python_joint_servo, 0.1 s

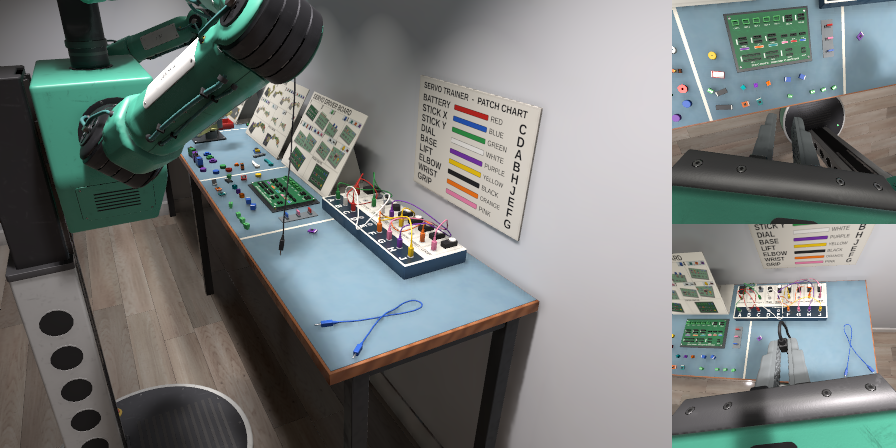R joints 141 51 -86 137 -77 86 -102, 394 -156 504, 65 13 -75, 18 -98 0, 10. L joints 120 88 -96 126 -70 95 -157, 410 396 344, 13 -21 -97, -33 -93 16, 19. Torso joints 694. Base. Camera 27 -1152 669, 40 80 -44, 90 -44 0
right.servo_j([2.456, 0.896, -1.502, 2.384, -1.347, 1.504, -1.779])
right.gripper.move(0.010)
left.servo_j([2.101, 1.532, -1.671, 2.191, -1.223, 1.663, -2.745])
left.gripper.move(0.019)
torso.move(0.694)
base.move(0.000, 0.000, 0.000)

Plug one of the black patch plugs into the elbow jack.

right.gripper.move(0.000)
